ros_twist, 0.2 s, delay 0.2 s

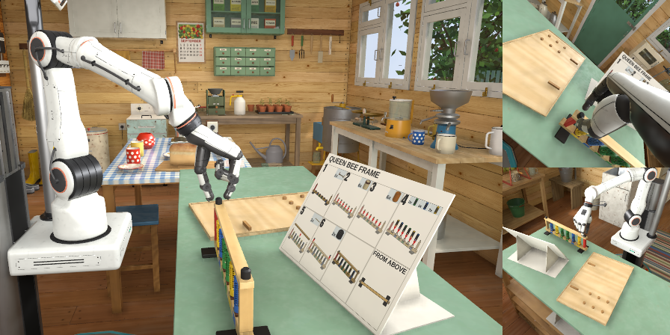R 466 -177 167, -1 0 -100, 98 18 -1, 12, tips 22 43 177, 23 89 178, 9 63 92, -14 60 81, -31 58 74. Base. Camera 386 -1229 486, 15 96 -23, 99 -15 1

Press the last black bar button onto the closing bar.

twist: {linear: {x: -0.051, y: 0.000, z: 0.163}, angular: {x: 0.00, y: 0.00, z: 0.00}}
gripper: {position: 0.015}
thumb: {thumb_x: 0.000, thumb_y: 0.000, thumb_z: 0.000}
index: {index_x: 0.000, index_y: 0.000, index_z: 0.000}
middle: {middle_x: 0.000, middle_y: 0.000, middle_z: 0.000}
ring: {ring_x: 0.001, ring_y: -0.001, ring_z: 0.009}
little: {little_x: 0.000, little_y: 0.000, little_z: 0.000}
cmd_vel: {linear: {x: 0.000, y: 0.000}, angular: {z: 0.00}}
